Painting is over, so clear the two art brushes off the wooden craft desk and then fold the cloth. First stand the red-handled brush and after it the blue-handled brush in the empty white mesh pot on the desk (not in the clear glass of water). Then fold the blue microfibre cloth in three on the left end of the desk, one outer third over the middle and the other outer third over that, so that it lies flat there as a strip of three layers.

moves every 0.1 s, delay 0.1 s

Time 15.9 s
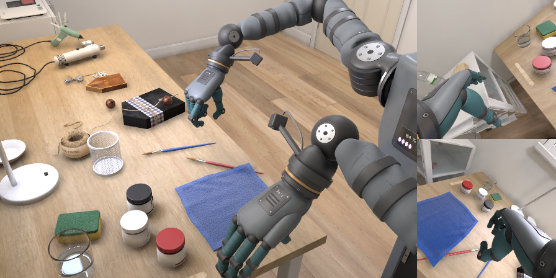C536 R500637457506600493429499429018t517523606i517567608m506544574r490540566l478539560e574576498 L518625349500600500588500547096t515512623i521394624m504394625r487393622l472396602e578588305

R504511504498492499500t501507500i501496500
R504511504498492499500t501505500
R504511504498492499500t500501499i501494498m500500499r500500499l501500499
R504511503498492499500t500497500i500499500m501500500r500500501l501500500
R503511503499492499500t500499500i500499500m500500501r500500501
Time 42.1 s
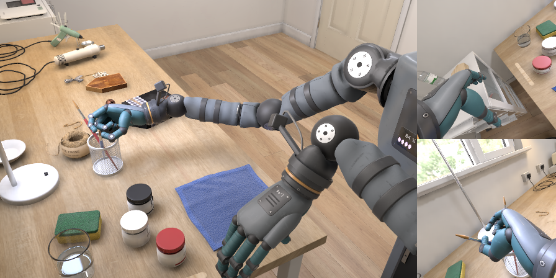C536 R430640449443534425418477552008t518530606i518562608m507544570r490541561l478540556e542631460 L518625348500600500588500547096t515512623i521394624m504394625r487393622l472396602e578588305

Rt500501500
Rr500500502
Rm499500501r500500502
hold
Rm500500501r500499501
Rr500499501
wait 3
R502498499
hold
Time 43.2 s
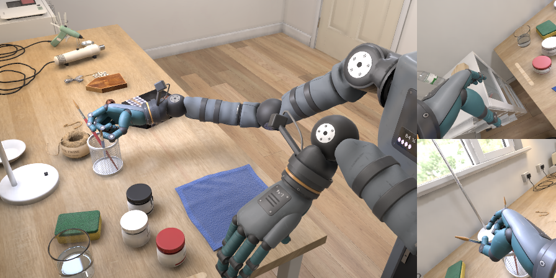C536 R430640449443534425418477552008t518531607i518563608m507544574r490540566l478539559e542631460 L518625348500600500588500547096t515512623i521394624m504394625r487393622l472396602e578588305

hold
R509490509
R517481519
R520477523
R519478522
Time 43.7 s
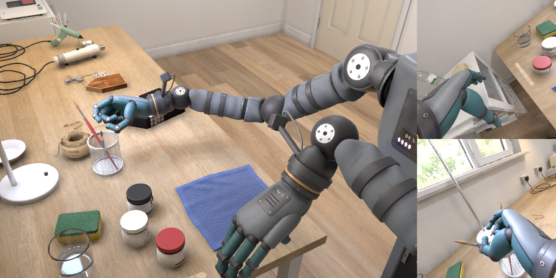C536 R435634456443534425418477552008t518531607i518563608m507544574r490540566l478539559e547630467 L518625349500600500588500547096t515512623i521394624m504394625r487393622l472396602e578588305

R518479521
R517480519
R511487511
hold
R502499499
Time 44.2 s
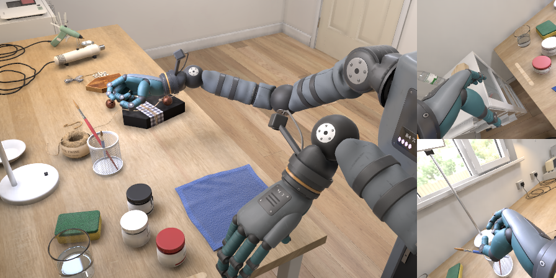C536 R441626464443534425418477551008t518531607i518563608m507544574r490540566l478539559e552629474 L518625349500600500588500547096t515512623i521394624m504394625r487393622l472396602e578588305

hold
hold
Li499500500m500507500r500502500
Li497500500m500533494r500520501l501508504
Li495500500m501555473r501552487l503537506
Lm502549457r502561457l507561486
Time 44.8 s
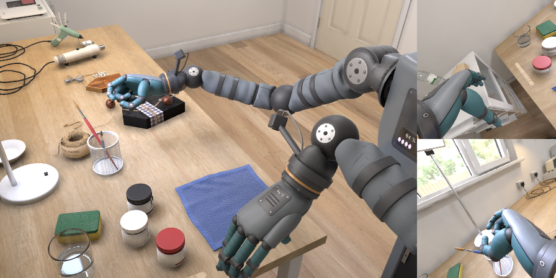C536 R441626464443534425418477551008t518531607i518563608m507544574r490540566l478539559e552629474 L518625348500600500588500547084t515512623i518395624m504431616r488420621l473410608e578588305

Li497500500m502526462r502539448l506552460
Lm501507480r502512463l504524456
Lm500502493r501501489l500503472
Lm500500495r500500498l500500492
Lr500500498l501500498
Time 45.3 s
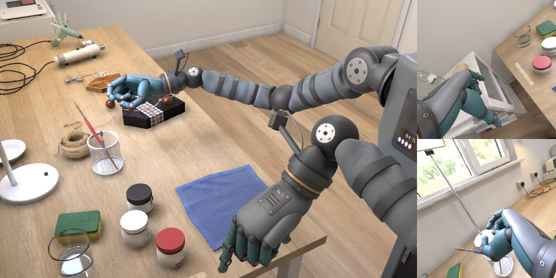C536 R441626464443534425418477552008t518531607i518563608m507544574r490540566l478539559e552629474 L518625348500600500588500547071t515512623i515395624m506457577r490460570l479462562e578588305

Rt500497504i499504506 Lr500499497l500500498
Rt500486514i497517515 Lm500500499r500500498l500499498
Rt502470517i497532516 Lr500500498
Rt499466512i499534508
Rt499474503
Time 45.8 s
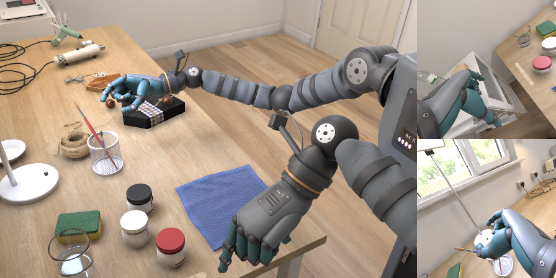C536 R441626464443534425418477552054t519502625i514597626m507544574r490540566l478539559e552629474 L518625348500600500588500547072t515512623i515395624m506456574r490460566l479461560e578588305

Rt497487498i501509498
Rt498494498
Rt498497499
hold
R503499499501498500500t499508501i500497501 L501500501500501500500t500497501i500507502
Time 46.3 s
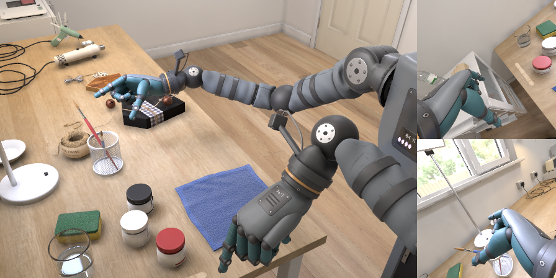C536 R441626464443534425418477551073t515488623i515606624m507544574r490540566l478539559e552629474 L518625348500600500588500547072t515512623i515395624m506456574r490460566l479461560e578588305

R508498495507490499500t500512502i500492502 L498504510500506500500t500492501i500513501
R514497491512482498500t500512501i500489502 L496508520500512500500t500489501i500515501
R517496489515478498500t500512500i500488500 L495509524500515501500t500488501i500511500
R517496487515477498500t500510500i500489500 L494510524500515501500t500488500i500511500
R517497486515477498500t500511500i500490500 L494510523500515500500t500489500i500512500
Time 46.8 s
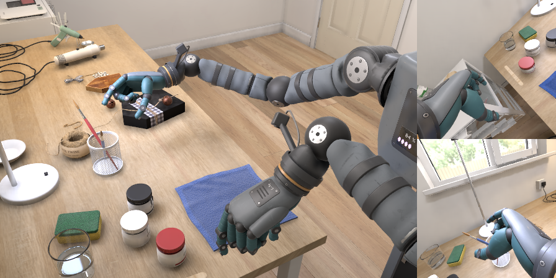C536 R448626459470552420406472517046t515506625i515589625m507544574r490540566l478539559e548621477 L515629359500600499596500527046t515497625i515414626m506456574r490460566l479461560e575591308

R517497487515477498500t500512500i500488500 L494509523501515500500t500490500i500511500
R518497487515477498500t500511500i500489500 L495509523501515500500t500489500i500512500
R518498486515477498500t500509500i500489500 L495509523500515501500t500490500i500512500
R517499486515477497500t500508500i500488500 L495509523500515501500t500491500i500506500
R517500487515477497500t500509500 L494510523500514500500t500490500i500506500e492502513
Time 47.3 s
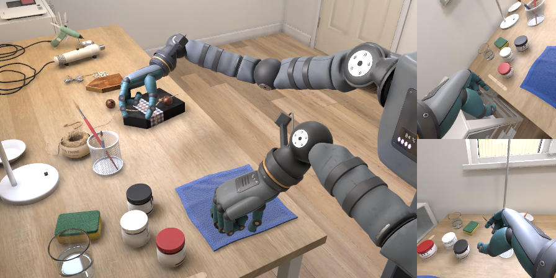C536 R458627453506575434408478467021t515522625i515572626m507544574r490540566l478539559e538608476 L511634372500600500600500498022t515481625i515432626m506456574r490460566l479461560e572594314

R517502486515477498500t500504500i500493500 L494510524501514500500t500490500
R517504485514477499500t500505500 L495509524501515501500t500490498i501513497m500500499r500500499l500500499
R521509483512477504500t500504499i500495499 L496510522500515501500t500499500i500501500m501500500r499500500
R525515481510477509500t501508498i501492498m500500497r500500498l501500498 L496510520500515500500t500499500m500500501r500500501
R526522481509477511500t500501500i499500500m499500500r500500501l501500501 L496510518500515500500i499495501m500500501r500500501
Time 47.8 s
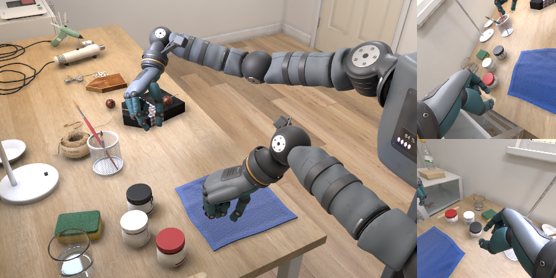C536 R469632446525589463433488426007t515531624i516561625m507544573r490540565l479539559e534606472 L507640385500600500595499470010t515472624i516437625m507456574r490460566l478461559e568596321

R524524481508477511500i499503501m500500501r500500501l500500501 L496511517501514501500l500500501
R524526481508476511500 L497514516501513501500
R523527482509476511500 L497517514500512500500
R522527484509477511500 L498521512500512500500
R521527485508478510500 L499524509500511500500
